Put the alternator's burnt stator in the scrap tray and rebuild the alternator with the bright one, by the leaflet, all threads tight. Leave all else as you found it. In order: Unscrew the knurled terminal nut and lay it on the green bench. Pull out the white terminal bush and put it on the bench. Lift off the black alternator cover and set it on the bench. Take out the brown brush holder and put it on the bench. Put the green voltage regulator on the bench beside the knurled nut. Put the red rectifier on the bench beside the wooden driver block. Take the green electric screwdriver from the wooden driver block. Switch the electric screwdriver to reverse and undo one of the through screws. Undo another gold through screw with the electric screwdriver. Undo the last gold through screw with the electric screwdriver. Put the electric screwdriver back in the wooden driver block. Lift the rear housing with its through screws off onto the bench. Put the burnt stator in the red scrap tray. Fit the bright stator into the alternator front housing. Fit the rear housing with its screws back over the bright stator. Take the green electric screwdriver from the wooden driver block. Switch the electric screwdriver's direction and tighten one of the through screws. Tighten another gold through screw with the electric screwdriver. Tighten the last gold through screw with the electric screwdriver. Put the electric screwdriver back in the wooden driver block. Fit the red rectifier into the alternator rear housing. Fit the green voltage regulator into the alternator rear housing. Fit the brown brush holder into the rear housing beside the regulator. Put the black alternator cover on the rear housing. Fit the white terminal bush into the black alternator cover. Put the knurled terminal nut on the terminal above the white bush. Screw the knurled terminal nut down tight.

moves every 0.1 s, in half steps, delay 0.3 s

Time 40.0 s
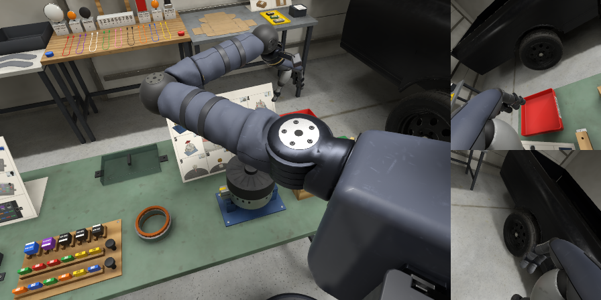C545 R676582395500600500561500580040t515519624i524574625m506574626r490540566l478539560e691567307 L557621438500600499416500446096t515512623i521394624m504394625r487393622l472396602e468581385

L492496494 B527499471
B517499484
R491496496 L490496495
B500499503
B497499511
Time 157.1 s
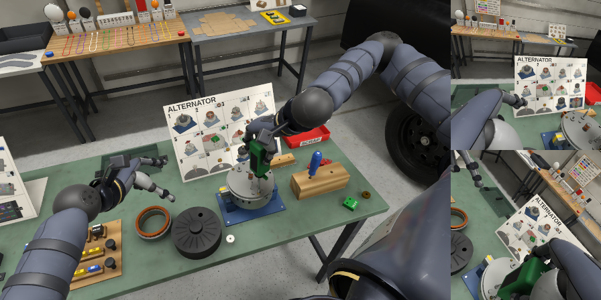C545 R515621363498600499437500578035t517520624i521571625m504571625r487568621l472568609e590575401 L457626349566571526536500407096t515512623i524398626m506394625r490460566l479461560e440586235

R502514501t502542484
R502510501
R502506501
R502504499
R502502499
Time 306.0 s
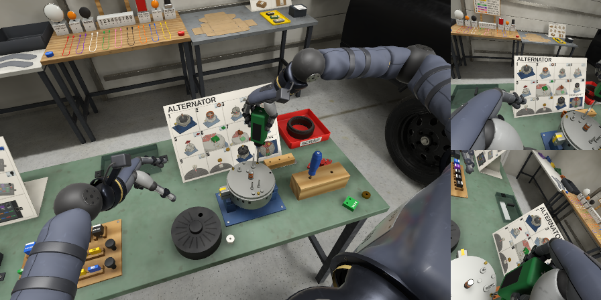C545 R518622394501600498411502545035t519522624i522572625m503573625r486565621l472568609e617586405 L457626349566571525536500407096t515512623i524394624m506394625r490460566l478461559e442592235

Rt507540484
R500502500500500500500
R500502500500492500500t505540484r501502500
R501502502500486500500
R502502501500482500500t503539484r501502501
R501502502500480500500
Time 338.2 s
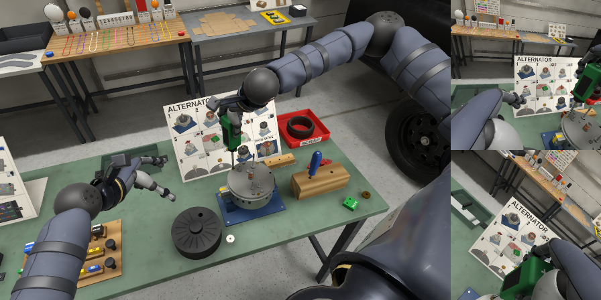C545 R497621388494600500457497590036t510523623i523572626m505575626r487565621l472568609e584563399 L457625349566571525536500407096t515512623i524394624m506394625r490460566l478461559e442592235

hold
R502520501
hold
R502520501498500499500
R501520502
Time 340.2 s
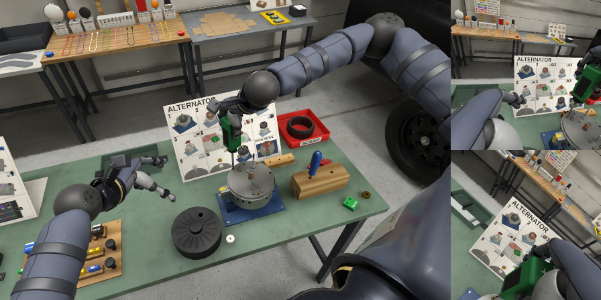C545 R497622388494600500457497590035t509523623i523571625m505575626r486565621l472568609e584564399 L457625349566571525536500407096t515512623i524394624m506394625r490460566l478461559e442592235

R500520500
hold
hold
R502518501t510538486r502494498
Rt515539486i497481494r502492497
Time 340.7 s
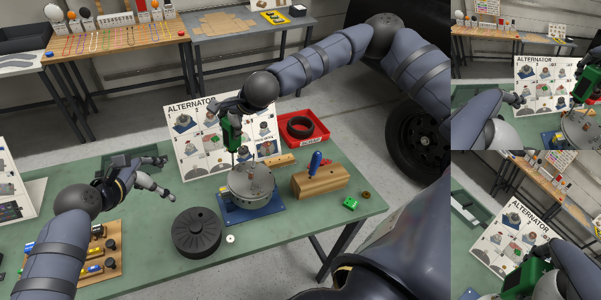C545 R497622388494600500457497590035t508523623i523571625m505576626r486565621l472568609e584564399 L457625349566571525536500407096t515512623i524394624m506394625r490460566l478461559e442592235

Rt519539486i497484495
Rt522539486
Rt526539486r501491497
Rt527540486
Rt528540485
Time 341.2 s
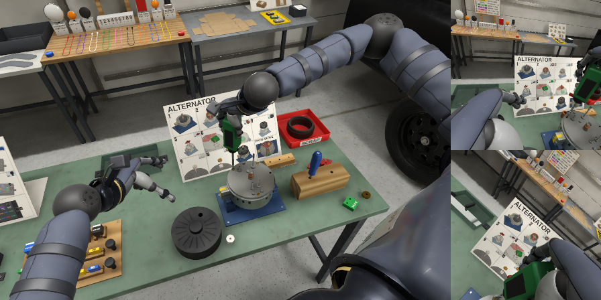C545 R497622387494600501455497589033t496523621i522566625m507576626r487569622l472568609e584564399 L457626349566571525536500407096t515512623i524394624m506394625r490460566l478461559e442592235

Rt529541485r501492498
hold
Rt531541484
hold
R505512503
R503504503
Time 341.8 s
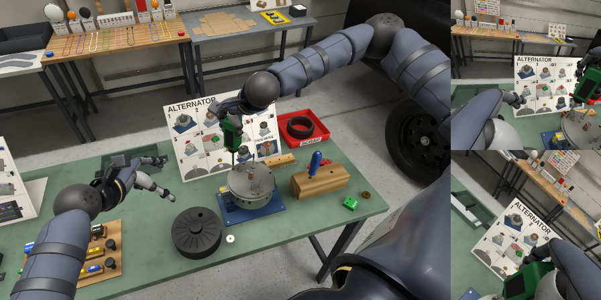C545 R497622388494600500454497589033t498522622i522566625m507576626r486569621l472568609e585564399 L457625349566571525536500407096t515512623i524394624m506394625r490460566l478461559e442592235

R503500503
hold
R502502501500500500500
R502502501500486500500
R502502501499478498500
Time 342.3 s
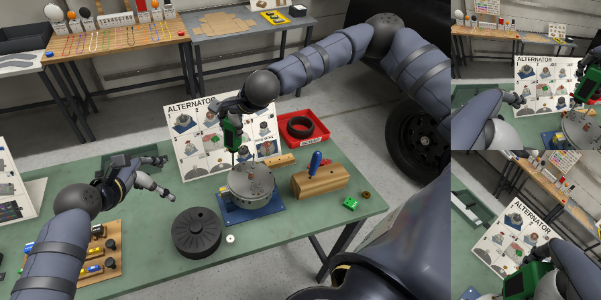C545 R497622388495600500454498589034t501522622i522567625m507576626r486568621l472568609e585564399 L457626349566571525536500407096t515512623i524394624m506394625r490460566l478461559e442592235

R502502501499474498500e523502508
R501502502498474501500t524542482i497481494m498483495
R499502502498474501500
R498502501500472500500t520542482i498478493e523502506
R498502501500472500500
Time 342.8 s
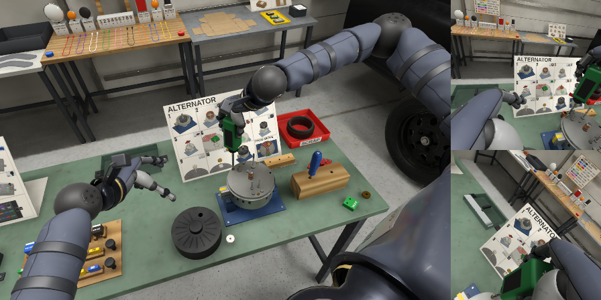C545 R498622388495600498434498575036t510522624i522571625m505575626r487565621l472568609e592565401 L457625349566571525536500407096t515512623i524394624m506394625r490460566l478461559e442592235

R500502500500480500500t515541483m499485496r500499500
R500502500500492500500t511541483i499476493r500502501
hold
Rt508540483i499475492r500504501
Rt507540483m501486495
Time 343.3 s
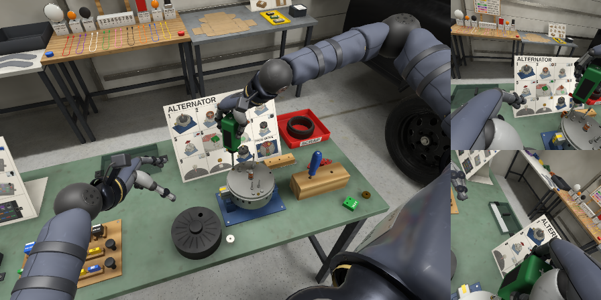C545 R498622388496600497419498558036t519522624i521573626m503574626r487561620l472568609e597566403 L457626349566571525536500407096t515512623i524394624m506394625r490460566l478461559e442592235

R500502500500498500500t506539484
R500502500500488500500t505539484r500501500
R500502500500480500500
R501502502500478500500t503539484r501500500
R501502502498484501500t501539484m501487496r500501500
R500502500498492501500t500539484
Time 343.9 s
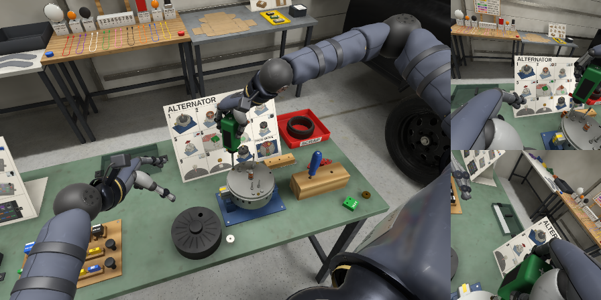C545 R498622388496600497415498553035t520523624i522573626m503573625r487563620l472568609e598567403 L457626349566571525536500407096t515512623i524394624m506394625r490460566l478461559e442592235

R500502500t499539484
hold
Rt499538484r501499500
R500492500
R500476500t499538484m501485495r501498500
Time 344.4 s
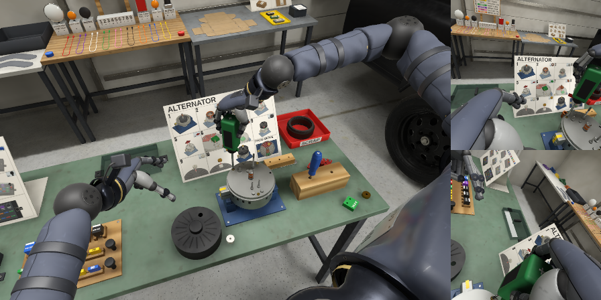C545 R498622388496600496410498544035t518523624i522573626m504574626r487563620l472568609e599568403 L457626349566571525536500407096t515512623i524394624m506394625r490460566l478461559e442592235

R503450495500502500500e503470495
R510426485e506456492
R526434461500506500500e512458492
R546468437500512500500t502538485i498476493e515470494
R560494420502516499500e513476494
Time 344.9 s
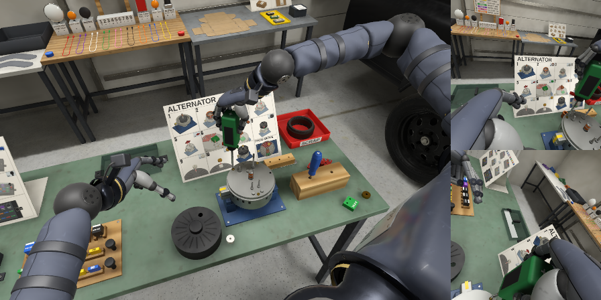C545 R499615388497600496411499545036t512523623i522572626m505575626r487565621l472568609e600563403 L457626350566571525536500407096t515512623i524394624m506394625r490460566l478461559e442592235

R563502415500518500500e505480494
R556514426500516500500e496484495
R544530442500512500500e486496496
R526540461499508498500e484508501
R511540482e487516504
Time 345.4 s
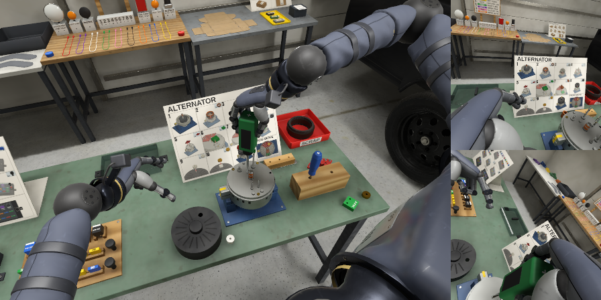C545 R512610369495600497417498556036t510522623i521572625m505575626r486566621l472568609e603556401 L457625349566571525536500407096t515512623i524394624m506394625r490460566l478461559e442592235

R503528497e493516504
R501512502e496508501
Re500498500
hold
hold
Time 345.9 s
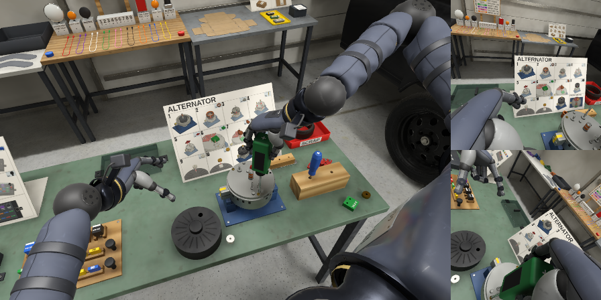C545 R517619362496600497420499560036t509522623i521571625m505575626r486566621l472568609e600559402 L457626349566571525536500407096t515512623i524394624m506394625r490460566l478461559e442592235

hold
hold
R501498502
hold
R500498500
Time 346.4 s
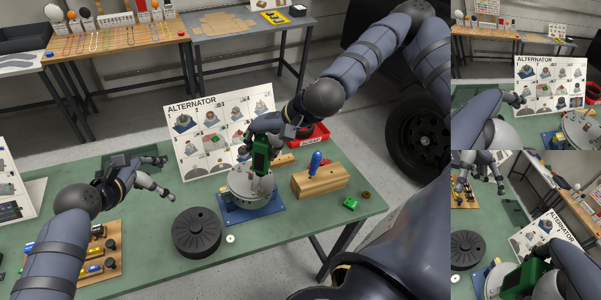C545 R517619362496600497420499560036t509522623i521571625m505575626r486566621l472568609e600559402 L457626349566571525536500407096t515512623i524394624m506394625r490460566l478461559e442592235

Ri499478494r501495498
hold
hold
R499504498502500499500
R497510497504500499500
R499516496504500499500
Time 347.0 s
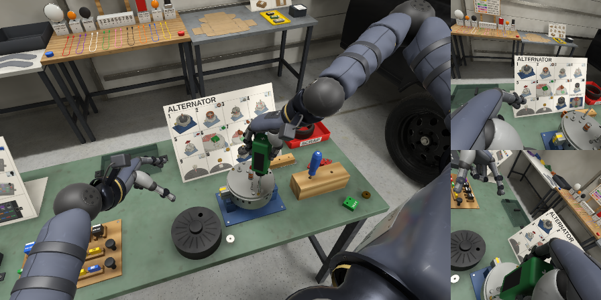C545 R517619363496600497420499560036t509522623i522571626m505575626r486566621l472568609e600559402 L457626349566571525536500407096t515512623i524394624m506394625r490460566l478461559e442592235

R499518498
R500518500
R502522499
hold
R502522501t511539485i498478492r502495499
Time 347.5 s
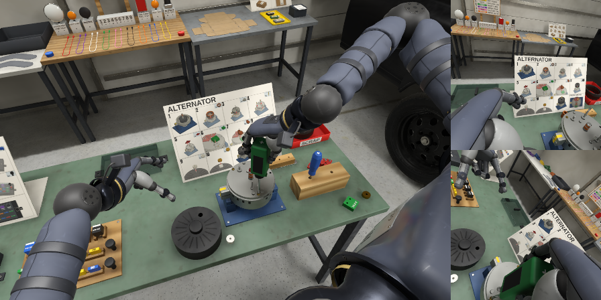C545 R516622362496600499420497560035t509523623i522571626m505575626r486566621l472568609e597561402 L457626349566571525536500407096t515512623i524394624m506394625r490460566l478461559e442592235

hold
hold
R506518507i498484495m497484496r501493498
hold
hold
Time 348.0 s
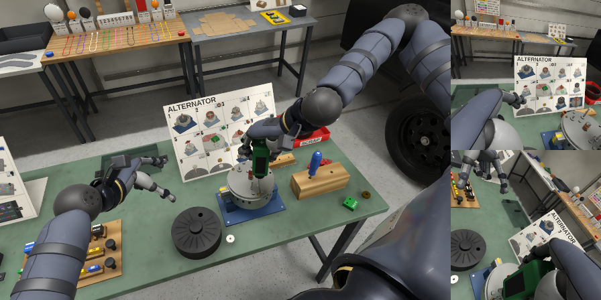C545 R515623361496600500419496558033t496523621i522566624m507576625r487569622l472568609e597561402 L457626349566571525536500407096t515512623i524394624m506394625r490460566l478461559e442592235

Rt521538487i498483494r501494499
hold
hold
R505510503
R505502503
R503500503
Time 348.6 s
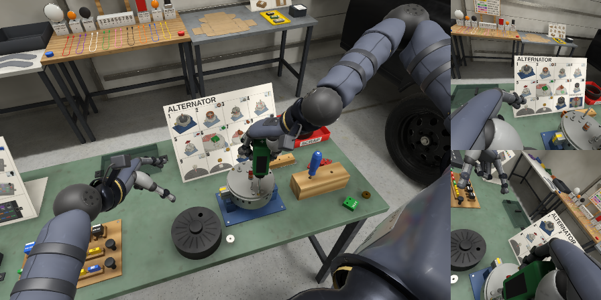C545 R516623362495600500419496558033t496523621i522566624m507576626r487570622l472568609e597561402 L457625349566571525536500407096t515512623i524394624m506394625r490460566l478461559e442592235

R503500503498502499500
R505500503499492498500
R505502503499480498500e522502504
R505502503500472500500
R502502501500470500500t517539486i498481494
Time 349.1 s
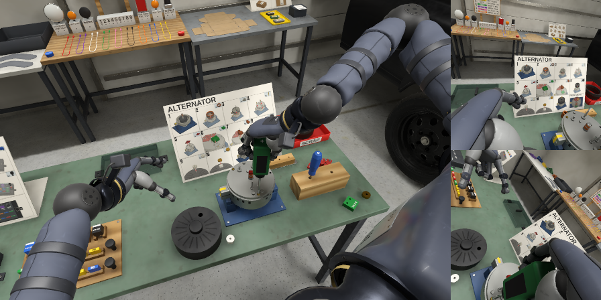C545 R516622362496600499417497555033t498523621i522567624m507576626r487569622l472568609e599561402 L457626349566571525536500407096t515512623i524394624m506394625r490460566l478461559e442592235

R502502501499470498500
R501502502499468498500t511539486i498479493r501496499
R501502502500468500500t507539485i498478492e528502502
R502502501500470500500
R502502501500482500500t505539485
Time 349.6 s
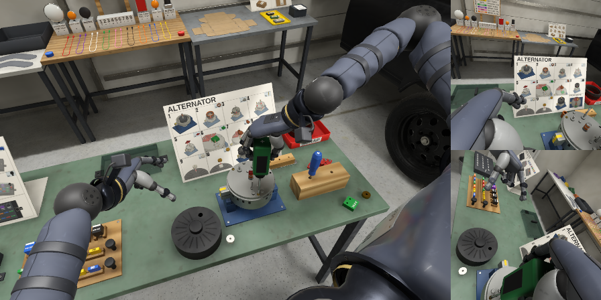C545 R517622363498600498404498529035t506522623i522570625m505575626r487566621l472568609e607563403 L457626349566571525536500407096t515512623i524394624m506394625r490460566l478461559e442592235

hold
R500502500t505538486
Rt504538486
R500500500500498500500 L499500498
R500486500t502538486m500485496r502496499 L492498488498500507500
R500472500 L482496474496502514500
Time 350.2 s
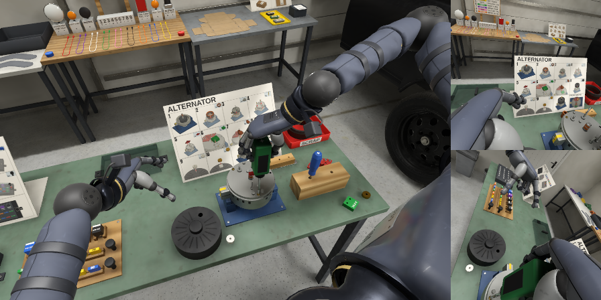C545 R517622363498600498401498516035t504522623i522569625m505575626r486566622l472568609e610563403 L457626349566571525536500407096t515512623i524394624m506394625r490460566l478461559e442592235

R500458500 L473492458492504523500
R499448498t515540485i498479493m499484495 L467488443490504530500
R503454495 L465484435489504532500
Ri498481494r502491497 L465488435489504532500
R500500500t512540485r501496499 L460492441489504532500
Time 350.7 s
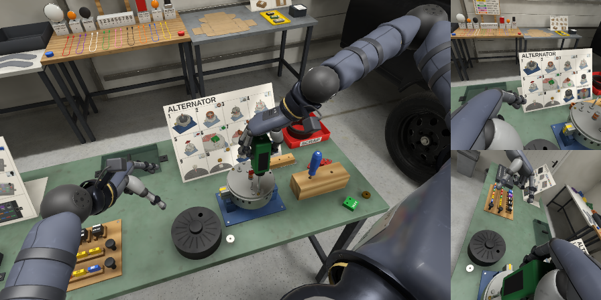C545 R516616364497600497401498516034t499523622i522568625m506576626r486568622l472568609e611560403 L450625341554582520534500406096t515512623i524394624m506394625r490460566l478461559e443588229

Rt507540484i499477492r501501500 L457494444489504532500
L459492443489504532500
Rt504540484r501502500 L464490440489504532500
Rr501500500 L466490439489504532500
Rt505539485i498477493r501498499 L467492443490504532500
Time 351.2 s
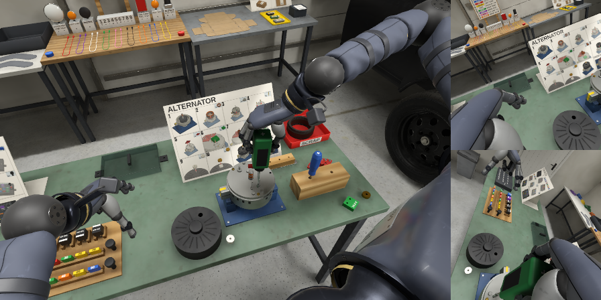C545 R516615363498600498401498515036t509522624i522571625m504575626r487565621l472568609e611560403 L438623324526596509531501405096t515512623i524394624m506394625r490460566l478461559e448583218

Rm500484495r501496499 L470494454491502526500
L478496469492502517500
L490498486
L497500497499500502500
Rt506538485r501497499
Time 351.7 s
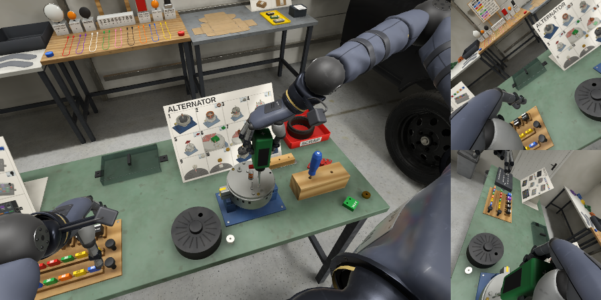C545 R517615363498600498401498515035t506523623i522570625m505576626r486566622l472568609e611560403 L429621310501600500528500404096t515512623i524394624m506394625r490460566l478461559e453580209

hold
hold
Rt507538486r502495499 L502500499
B496500495
B484500481
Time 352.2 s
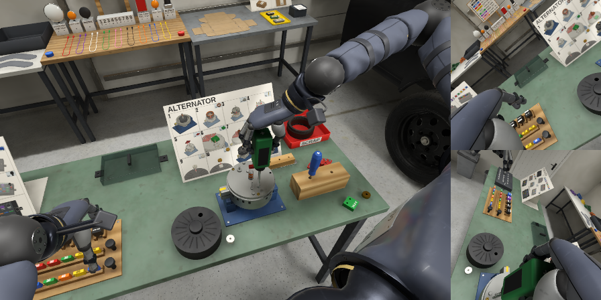C545 R517615363498600498401498515035t503523623i522570625m505576626r486567622l472568609e611560403 L428621310500600500528500404096t515512623i524394624m506394625r490460566l478461559e453580209

B472501469
L511492495 B468501468
B475500479
L501498496
hold
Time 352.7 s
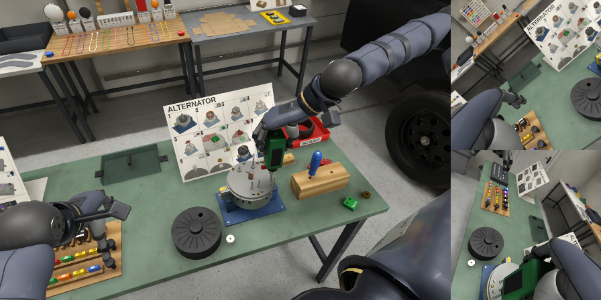C545 R530615360498600498403498524035t503523623i522569625m505576626r487567622l472568609e628560391 L437621316501600499519499402096t515512623i524394624m506394625r490460566l478461559e453580213

hold
hold
hold
hold
hold
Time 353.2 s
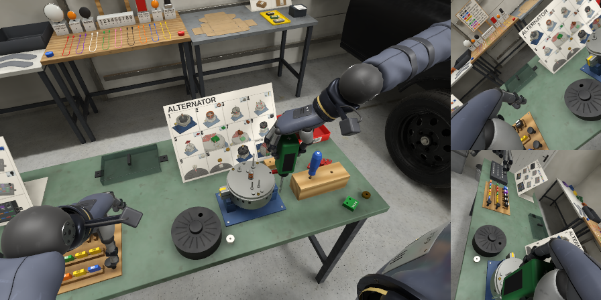C545 R531616359498600498403499525035t502523623i522569625m505576626r487567622l472568609e630560388 L437622315501600499518499402096t515512623i524394624m506394625r490460566l478461559e454580211

L498500499
hold
hold
R517492510500510500500
R537486521500522500500
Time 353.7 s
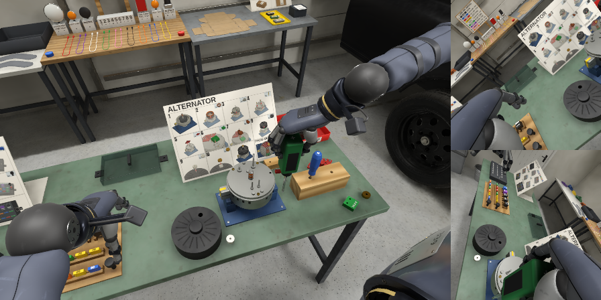C545 R533615358497600498403498525035t502523623i522569625m505576626r487567622l472568609e631560388 L439621314500600500518500402096t515512623i524394624m506394625r490460566l478461559e454580212

R549482532501530502500
R553480539500534500500
R553480541500538500500
R552480543500538500500e549490484
R553482541499538498500e545488483
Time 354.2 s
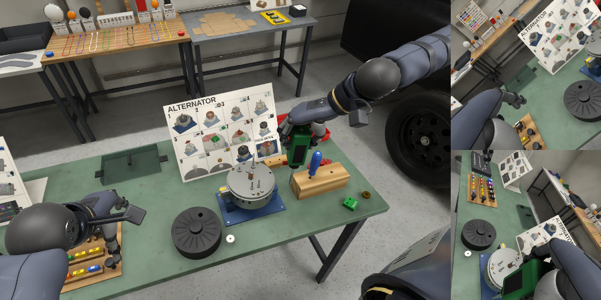C545 R542612364496600498411498545035t502523623i522569625m506576626r487567622l472568609e640559386 L440621314500600500518500402096t515512623i524394624m506394625r490460566l478461559e454580212

R557480540499538498500
R557480540502538499500
R556480542502538499500
R554480543499538498500
R553480541499538498500
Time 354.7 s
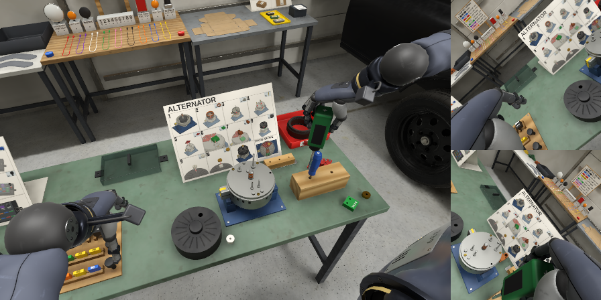C545 R557607376496600499433498574035t502523623i522569625m506576626r487567622l472568609e654558382 L439621314500600500518500402096t515512623i524394624m506394625r490460566l478461559e454580212

R553482541500536500500
R553482541500536500500e528498482
R554490543499538498500
R553502541501538498500
R548530538502534499500
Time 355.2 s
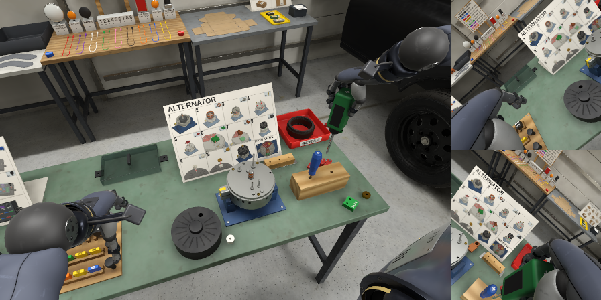C545 R572603387495600500463498593035t502523623i522569625m506576626r487567622l472568609e664559377 L439621314500600500518500402096t515512623i524394624m506394625r490460566l478461559e454580212

R542558531500530500500
R526584519499518498500
R510598507499508498500e500532508
R502600501e496528509
R499592498e493528510
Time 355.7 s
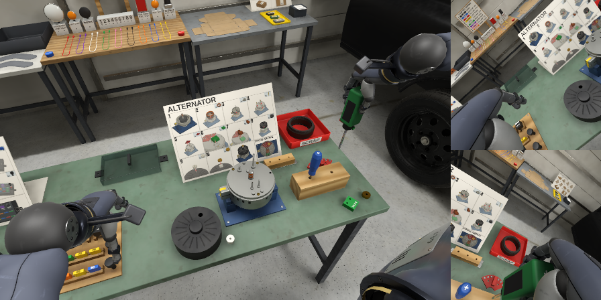C545 R584614397496600501490498600034t502523622i522569625m506576626r487567622l472568609e669566375 L439621314500600500518500402096t515512623i524394624m506394625r490460566l478461559e454580212

R499570496e490524509
R501546498e495516506
R502520499e501506502
hold
R499498498
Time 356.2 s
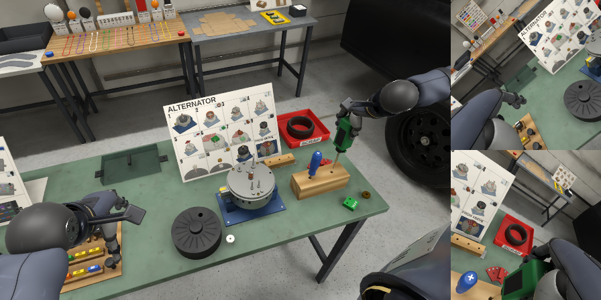C545 R584637397497600501492499600034t502523622i522569625m506576626r487567622l472568609e667573378 L439621314500600500518500402096t515512623i524394624m506394625r490460566l478461559e454580212

hold
R499498498502502499500
R499504498502508499500
R498512499502514499500
R498518501502512499500
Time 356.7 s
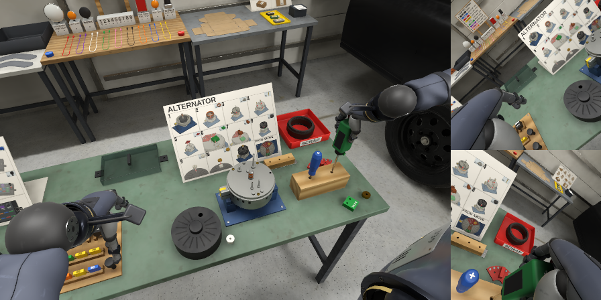C545 R584637397496600502492498600034t502523622i522569625m506576626r487567622l472568609e667573378 L439621314500600500518500402096t515512623i524394624m506394625r490460566l478461559e454579212

R500520500
R499530498
R500540500
R502548499
R502548499e485514506
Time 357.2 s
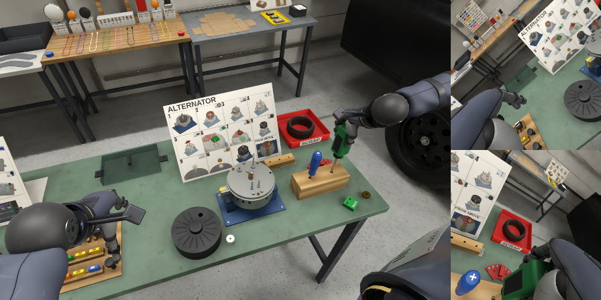C545 R584643397497600503499497600034t502523622i522569625m506576626r487567622l472568609e663575381 L439621314500600500518500402096t515512623i524394624m506394625r490460566l478461559e454579212

R499538498
R500524500
R499510498
R499502498
hold
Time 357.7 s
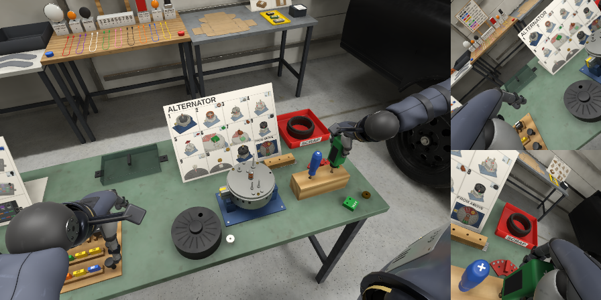C545 R584655397497600503499497600034t502523622i522569625m506576626r487567622l472568609e661579382 L439621314500600500518500402096t515512623i524394624m506394625r490460566l478461559e454579212

hold
hold
hold
R501496498
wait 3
R499500498t505520495i499489497m500492498r501498499
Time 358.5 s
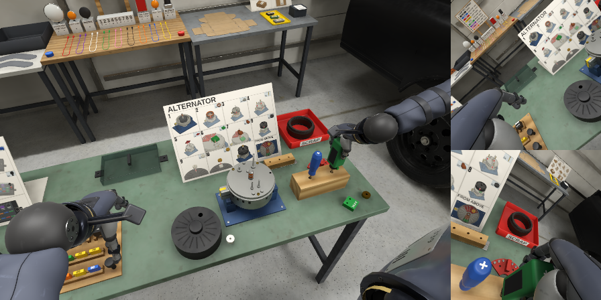C545 R584655397497600503499497600034t502523622i522569625m506576626r487567622l472568609e660580382 L439621314500600500518500402096t515512623i524394624m506394625r490460566l478461559e454579212

Rt501500500i500499500m500499500r500499500
R500498500t500499500i500502500m500501500r500502500l500502500
Rt500498500i500503500m500503500r500503500l500503500
Rt500498500i500504500m500504500r500505500l500505500
Rt503491500i500507500m499507499r501509500l500511500
Rt508485501i499515500m499514499r501516500l500518500
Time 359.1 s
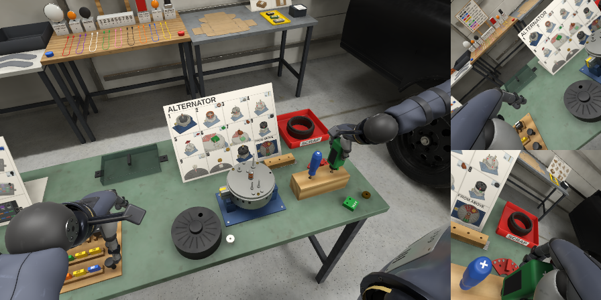C545 R584656397497600503499497600040t502520623i522572625m506578627r486569622l472570609e660580382 L439621314500600500518500402096t515512623i524394624m506394625r490460566l478461559e454579212

Rt509488501i499512500m499509499r501515499
Rt508494501m499503500
Rt505499501m499497500
hold
Rt502501500
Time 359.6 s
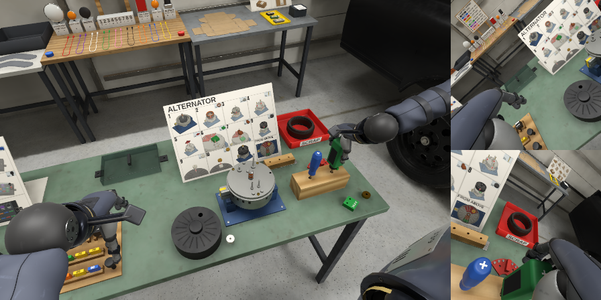C545 R584655397497600503499497600067t511506624i522586626m505590626r487587622l472589609e660580382 L439621314500600500518500402096t515512623i524394624m506394625r490460566l478461559e454579212

hold
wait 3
R500490500
R500474500
R502452499
R501432498
